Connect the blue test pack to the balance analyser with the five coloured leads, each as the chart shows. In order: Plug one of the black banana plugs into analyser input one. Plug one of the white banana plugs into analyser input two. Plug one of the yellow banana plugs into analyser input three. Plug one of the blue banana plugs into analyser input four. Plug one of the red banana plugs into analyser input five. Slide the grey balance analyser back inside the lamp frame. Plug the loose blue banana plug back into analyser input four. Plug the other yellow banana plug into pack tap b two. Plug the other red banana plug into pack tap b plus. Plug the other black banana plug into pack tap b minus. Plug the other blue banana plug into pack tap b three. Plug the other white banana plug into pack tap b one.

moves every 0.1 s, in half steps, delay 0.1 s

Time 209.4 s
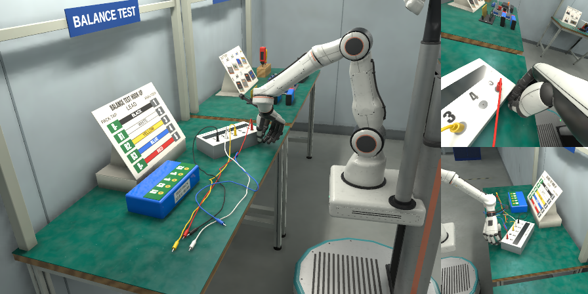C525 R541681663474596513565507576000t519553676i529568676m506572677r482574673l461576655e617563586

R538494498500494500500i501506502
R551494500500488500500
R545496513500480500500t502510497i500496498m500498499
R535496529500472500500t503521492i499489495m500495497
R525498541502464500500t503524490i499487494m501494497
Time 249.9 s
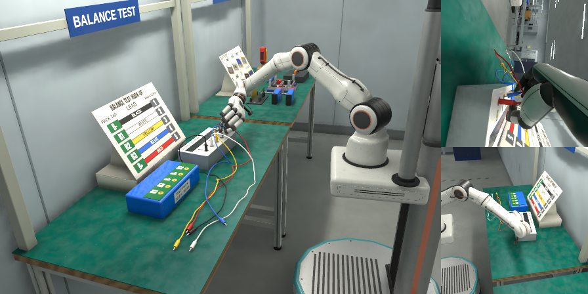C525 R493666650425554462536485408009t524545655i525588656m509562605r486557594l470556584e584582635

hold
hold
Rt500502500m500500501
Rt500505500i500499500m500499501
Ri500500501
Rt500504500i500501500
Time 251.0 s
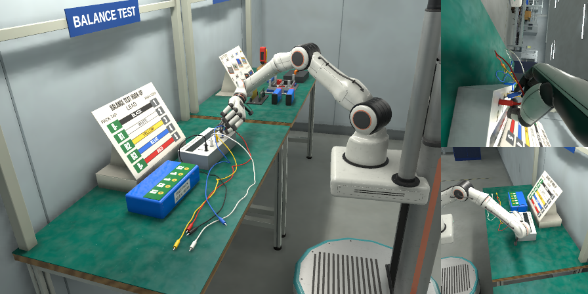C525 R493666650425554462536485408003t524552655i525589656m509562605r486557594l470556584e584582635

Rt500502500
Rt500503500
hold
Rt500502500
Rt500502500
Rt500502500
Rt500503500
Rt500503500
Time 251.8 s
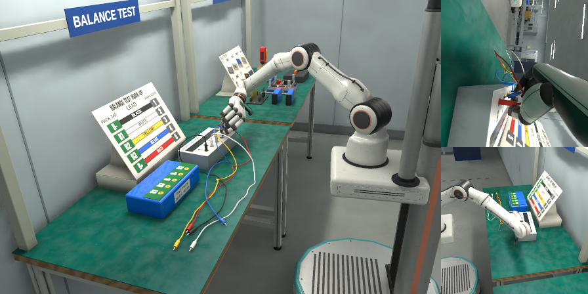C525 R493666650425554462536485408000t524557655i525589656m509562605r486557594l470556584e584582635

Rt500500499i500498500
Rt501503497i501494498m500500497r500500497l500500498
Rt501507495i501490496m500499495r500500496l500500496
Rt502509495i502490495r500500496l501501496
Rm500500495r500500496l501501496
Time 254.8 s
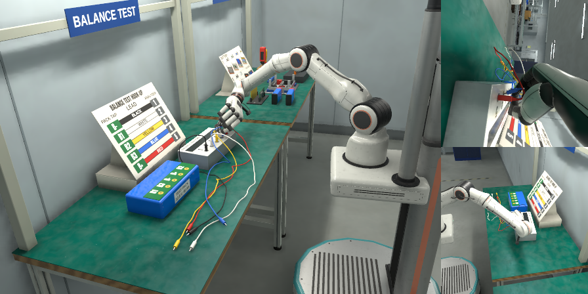C525 R490665650425554462536485408000t524558654i527573656m509562597r486557586l470557578e582584635

Rm500500496r500501496l500501497
Rm500500496r499501496l500501497
Rm500501496l500501497
Rm500501497r499502498
Rm500502498l500501498
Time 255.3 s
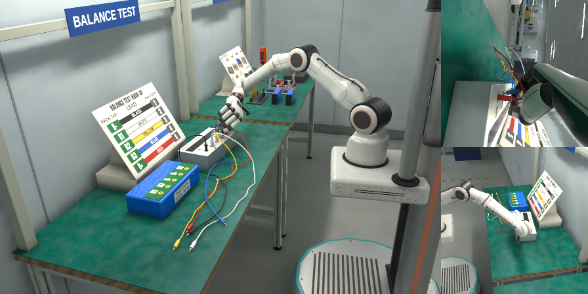C525 R490665650425554462536485408000t524558654i527573656m509563590r486559581l469559573e582584635

Rr500502499
Rm500501499r500502499
hold
hold
hold
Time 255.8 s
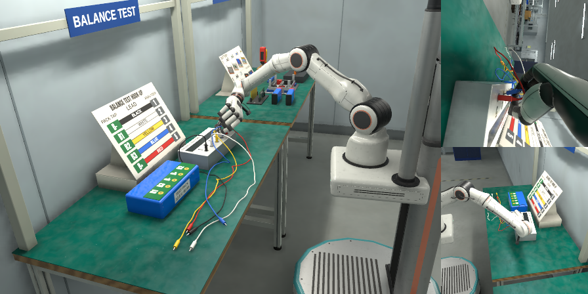C525 R490665650425554462536485408000t524558654i527573656m509564589r486561579l469560572e582584635

hold
hold
hold
hold
hold
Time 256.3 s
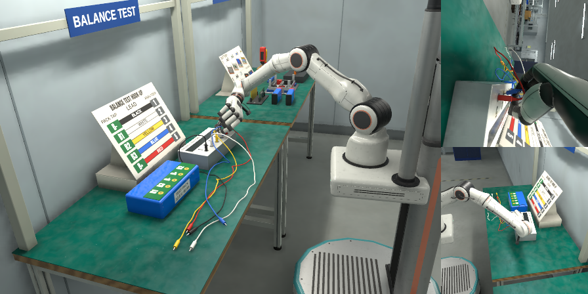C525 R490665650425554462536485408000t524558654i527573656m509564589r486561579l469560572e582584635

hold
hold
hold
hold
hold
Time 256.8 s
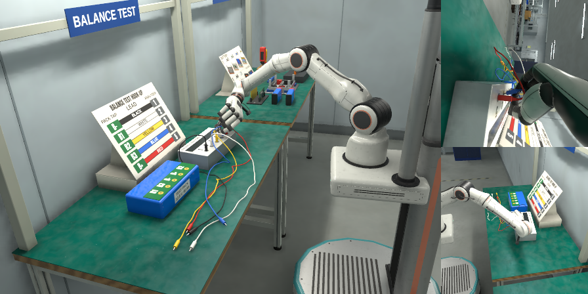C525 R490665650425554462536485408000t524558654i527573656m509564589r486561579l469560572e582584635

hold
hold
hold
hold
hold
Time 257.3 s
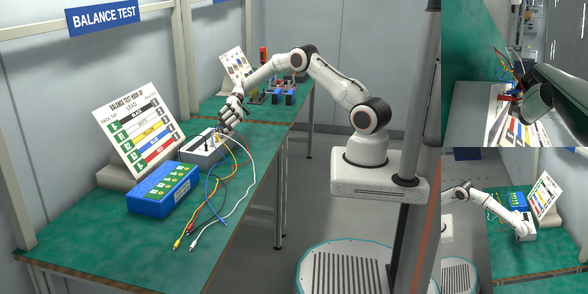C525 R490665650425554462536485408000t524558654i527573656m509564589r486561579l469560572e582584635

hold
hold
hold
hold
hold
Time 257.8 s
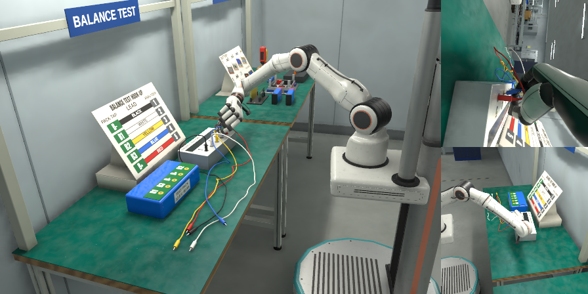C525 R490665650425554462536485408000t524558654i527573656m509564589r486561579l469560572e582584635

hold
hold
hold
hold
hold
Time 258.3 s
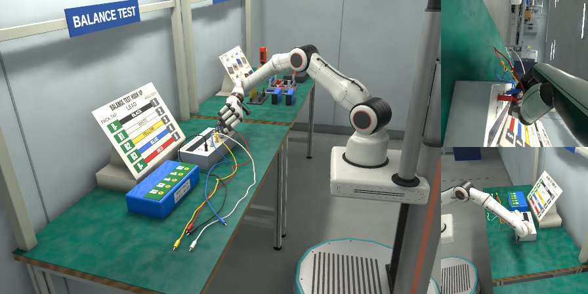C525 R490665650425554462536485408000t524558654i527573656m509564589r486561579l469560572e582584635

hold
hold
hold
hold
hold
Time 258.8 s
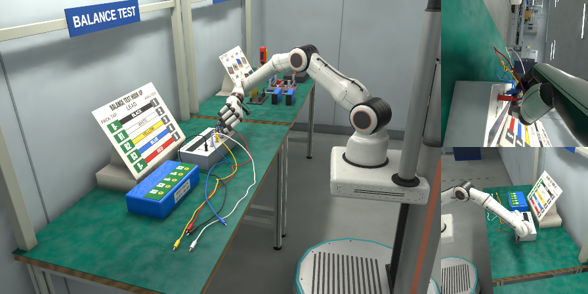C525 R490665650425554462536485408000t524558654i527573656m509564589r486561579l469560572e582584635

hold
hold
hold
hold
hold
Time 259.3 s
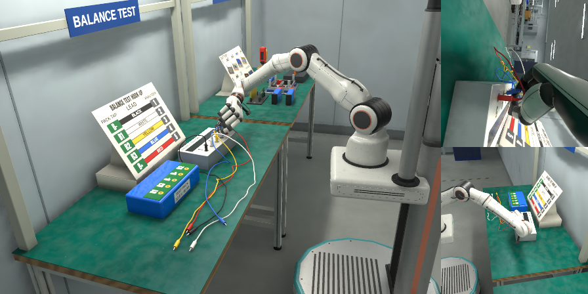C525 R490665650425554462536485408000t524558654i527573656m509564589r486561579l469560572e582584635

hold
hold
hold
hold
hold
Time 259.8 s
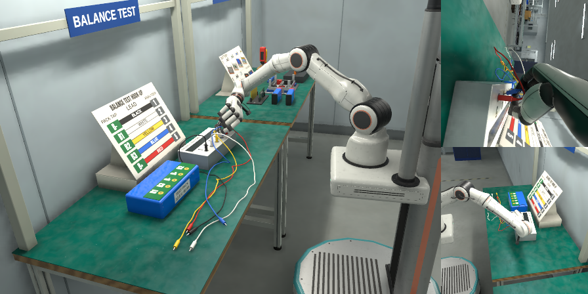C525 R490665650425554462536485408000t524558654i527573656m509564589r486561579l469560572e582584635

hold
hold
hold
hold
hold
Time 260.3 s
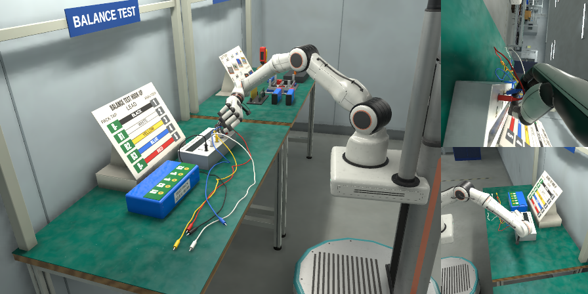C525 R490665650425554462536485408000t524558654i527573656m509564589r486561579l469560572e582584635

hold
hold
hold
hold
hold
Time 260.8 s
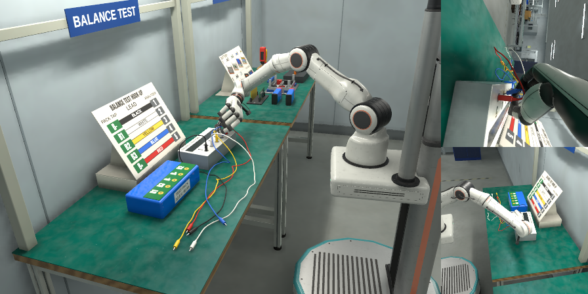C525 R490665650425554462536485408000t524558654i527573656m509564589r486561579l469560572e582584635

hold
hold
hold
hold
hold
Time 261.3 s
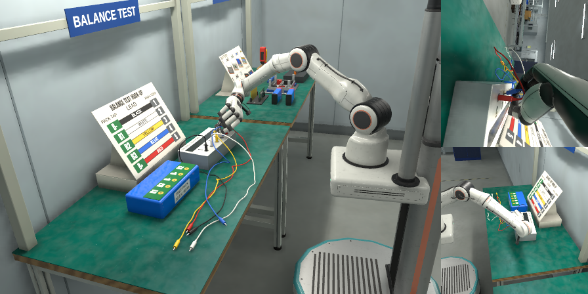C525 R490665650425554462536485408000t524558654i527573656m509564589r486561579l469560572e582584635

hold
hold
hold
hold
hold
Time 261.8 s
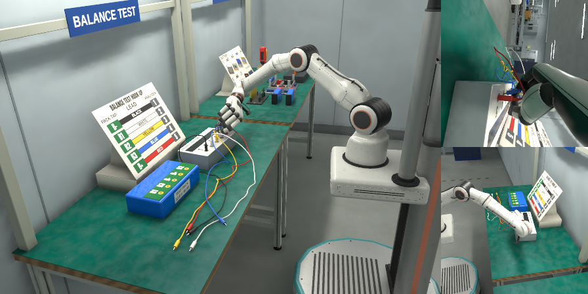C525 R490665650425554462536485408000t524558654i527573656m509564589r486561579l469560572e582584635

hold
hold
hold
hold
hold
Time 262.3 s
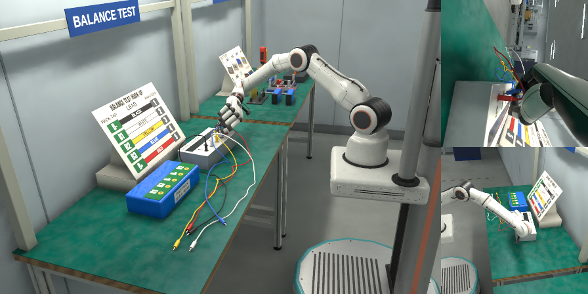C525 R490665650425554462536485408000t524558654i527573656m509564589r486561579l469560572e582584635

hold
hold
hold
hold
hold
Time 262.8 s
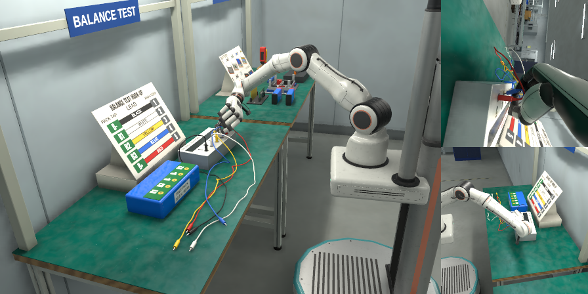C525 R490665650425554462536485408000t524558654i527573656m509564589r486561579l469560572e582584635

hold
hold
hold
hold
hold
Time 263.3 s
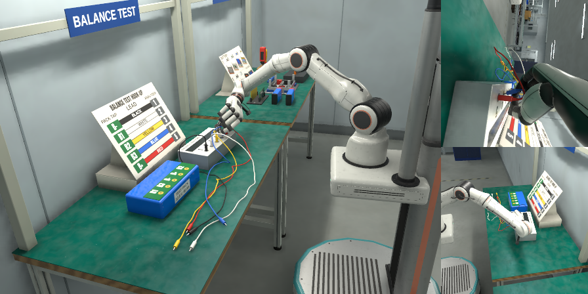C525 R490665650425554462536485408000t524558654i527573656m509564589r486561579l469560572e582584635

hold
hold
hold
hold
hold
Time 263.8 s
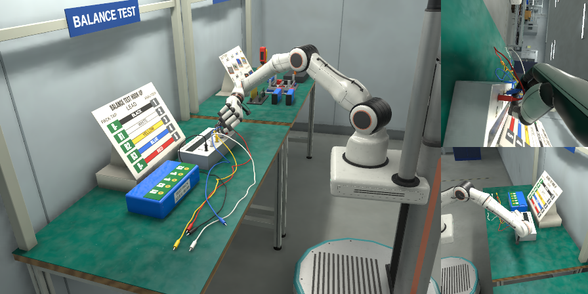C525 R490665650425554462536485408000t524558654i527573656m509564589r486561579l469560572e582584635

hold
hold
hold
hold
hold
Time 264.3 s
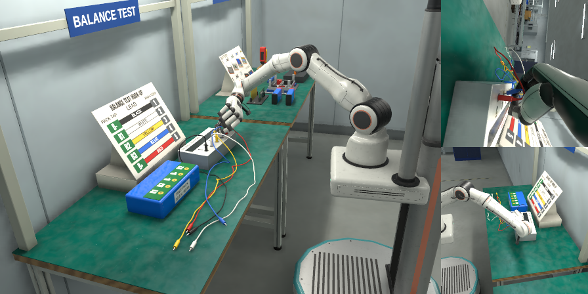C525 R490665650425554462536485408000t524558654i527573656m509564589r486561579l469560572e582584635

hold
hold
hold
hold
hold
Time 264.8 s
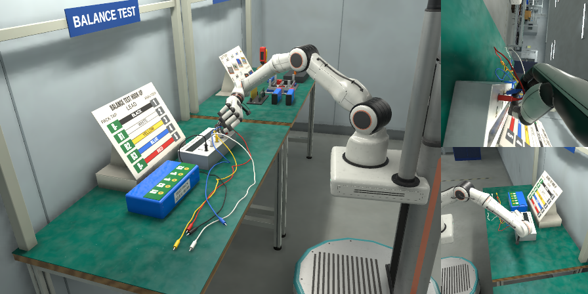C525 R490665650425554462536485408000t524558654i527573656m509564589r486561579l469560572e582584635

hold
hold
hold
hold
hold
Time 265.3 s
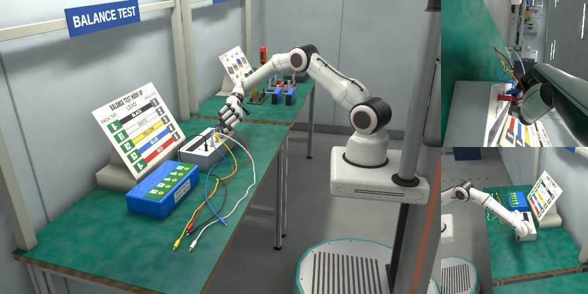C525 R490665650425554462536485408000t524558654i527573656m509564589r486561579l469560572e582584635

hold
hold
hold
hold
hold
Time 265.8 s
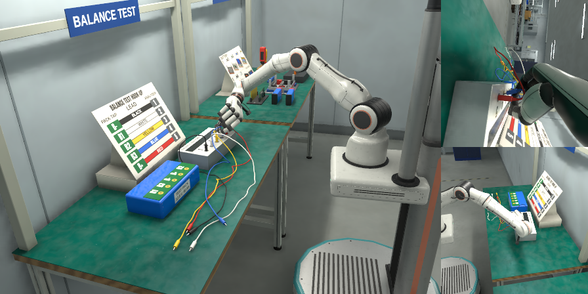C525 R490665650425554462536485408000t524558654i527573656m509564589r486561579l469560572e582584635

hold
hold
hold
R502496498503496504500t501508496i501493496m500499502r500500501l501499502
R503496495504492510500t501499498i500502498m500501505r500500504
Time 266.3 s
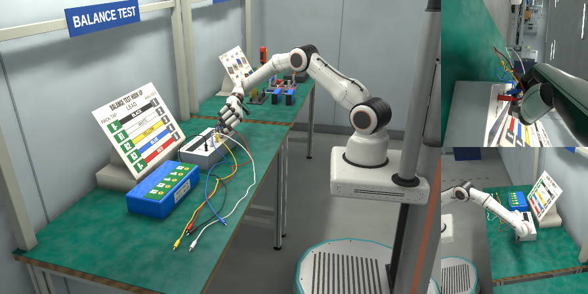C525 R490665650425554461538486408000t524558654i527574656m509564589r486561580l469559572e582584635

R505496493507488517500t500490500i498512500m499498512r500497511l502496508
R505498491510484523500t500487501i498514500m499498513r500497511l501498507
R507496491510482525500i498511501m500498510l500499505
R509496492510480525500m500499506r500499504l500499502
R512500496509482521500m500500503l500500502
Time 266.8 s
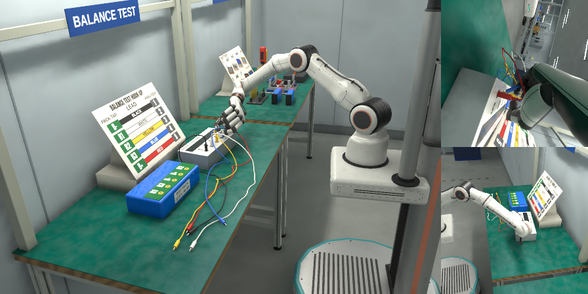C525 R491664647422541454552503415008t524545655i525588656m509561605r486558592l469556581e582584635

R512502500508488515500m500500501l500500502
R513504504504494510500r500500501l500500503
R513504506
R511504506
R511502506l501500501
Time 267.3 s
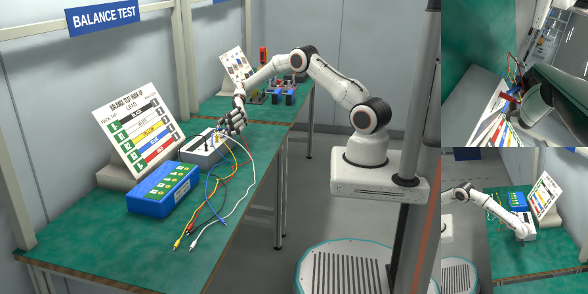C525 R494665648421537451556510418009t524545655i525589656m509561606r486557594l469556584e583585636

R509502505
hold
hold
hold
Ri500499500
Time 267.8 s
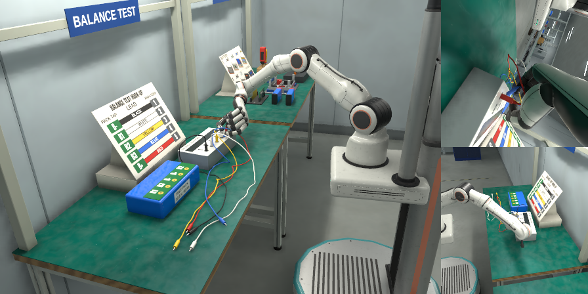C525 R495665649421537451556510418009t524545655i525589656m509561606r486557594l470556585e583585637

Rm499501500
hold
hold
hold
R500496500502500498500
R498494500501502496500
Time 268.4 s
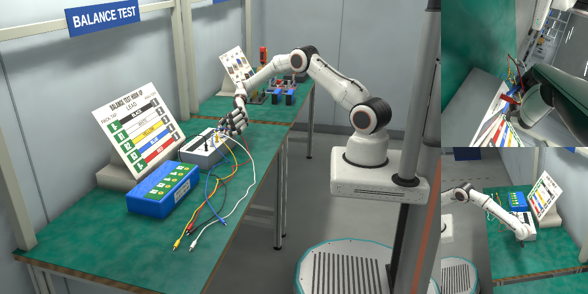C525 R495665649421537451556510418010t524545655i525588657m508562605r486557594l470556585e583585636

R494490499499504492500
R492490499498504490500
R490490500498504490500
R488488500500506490500
R486490500500508490500
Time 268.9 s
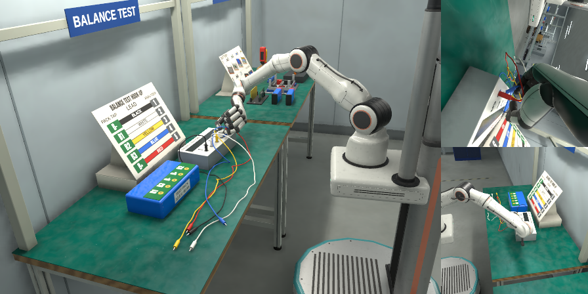C525 R492664650423543453554505416009t524545655i525588657m508562605r486557594l470556585e582585636

R486490500498508488500
R486492500498506488500
R484494501498506490500
R486496500499506492500
R488498502501506492500
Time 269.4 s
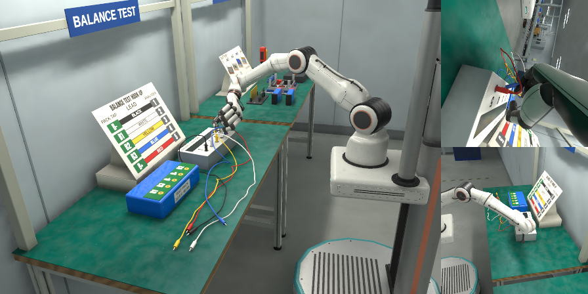C525 R488663650425551457549498413009t524545655i525588657m508562605r486557594l470556585e580586635

R490498502501504492500
R492498499499504494500
hold
hold
hold
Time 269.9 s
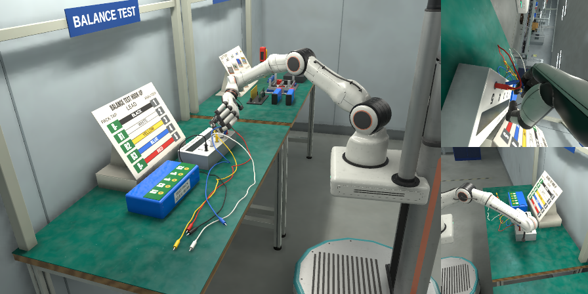C525 R486663651427555459546495411009t524545655i525588657m508562605r486557594l470556585e579587635

hold
hold
Rt500505500i500495500
R500496500
R500492500i500495500
R502488498t500503500i501494500
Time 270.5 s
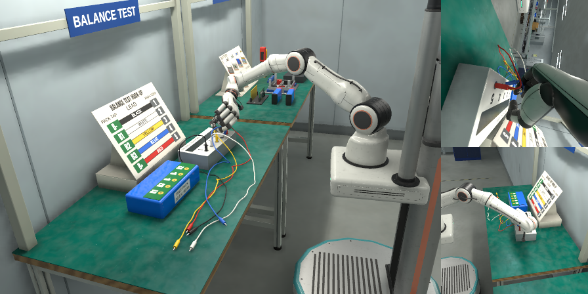C525 R485662651427555459546495411004t524549655i525585657m508562605r486557594l470556585e579587635

R502484498
R502482498t500503500
R504476497t500503500i500498499
R506472497t500500499i500497498
R508470497t501503498i501494497m501500498r500500497l500500498
